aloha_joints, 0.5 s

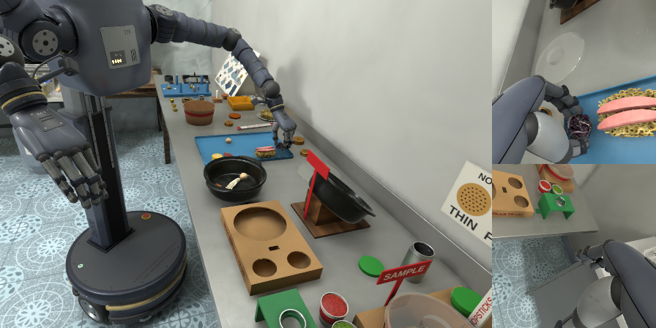R joints -14 147 -26 120 46 2 93, 456 -423 264, 0 0 -100, 100 0 0, 96, tips 15 -12 123, 21 106 124, 4 106 125, -13 107 122, -28 104 102. L joints 63 69 -92 92 71 -27 10, 543 369 40, 0 0 -100, -93 36 0, 30, tips 15 -24 124, 24 -68 125, 6 -69 126, -10 -40 63, -21 -39 57. Torso joints 718. Base. Camera 898 -672 582, -37 77 -51, 88 48 8
[1.102, 1.198, -1.600, 1.609, 1.244, -0.474, 0.177, 0.31, 0.015, -0.024, 0.124, 0.024, -0.068, 0.125, 0.006, -0.069, 0.126, -0.010, -0.040, 0.063, -0.021, -0.039, 0.057, -0.240, 2.559, -0.452, 2.103, 0.806, 0.035, 1.616, 1.00, 0.015, -0.012, 0.123, 0.021, 0.106, 0.124, 0.004, 0.106, 0.125, -0.013, 0.107, 0.122, -0.028, 0.104, 0.102, 0.718, 0.000, 0.000, 0.000]

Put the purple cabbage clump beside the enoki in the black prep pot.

[0.992, 1.087, -1.421, 2.005, 0.524, -1.016, 1.107, 0.16, 0.015, -0.028, 0.124, 0.024, -0.066, 0.125, 0.006, -0.066, 0.125, -0.010, -0.041, 0.062, -0.021, -0.040, 0.056, -0.241, 2.563, -0.453, 2.101, 0.808, 0.040, 1.617, 1.00, 0.015, -0.012, 0.123, 0.021, 0.106, 0.124, 0.004, 0.106, 0.125, -0.013, 0.107, 0.122, -0.028, 0.104, 0.102, 0.717, 0.000, 0.000, 0.000]
